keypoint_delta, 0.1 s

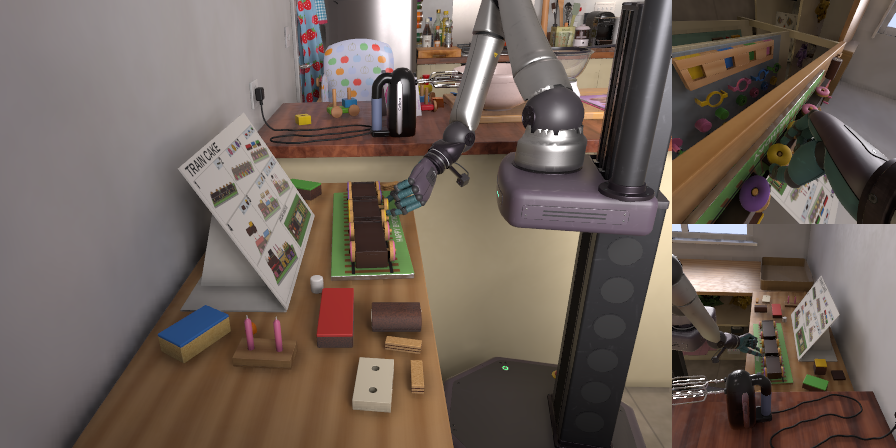R 110 455 1130, -87 48 14, -2 25 -97, 21, tips 16 20 125, 15 69 125, 6 44 68, -10 41 61, -21 40 55. Base. Camera 494, -2 40 92, 100 4 0

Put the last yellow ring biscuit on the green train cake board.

R492500500500505486501497515t500504500i500496499m500500501r500500500l500499500 B500500500
